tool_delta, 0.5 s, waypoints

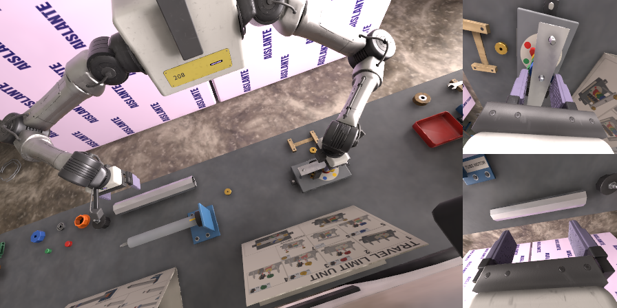R -477 628 215, 0 100 0, -96 0 -29, 94. L 201 748 312, 0 100 0, 30 0 -95, 41. Base. Camera 851, -16 89 44, 98 18 0

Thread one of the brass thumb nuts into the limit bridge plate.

R500500500 L506444489500500503505 B500500500
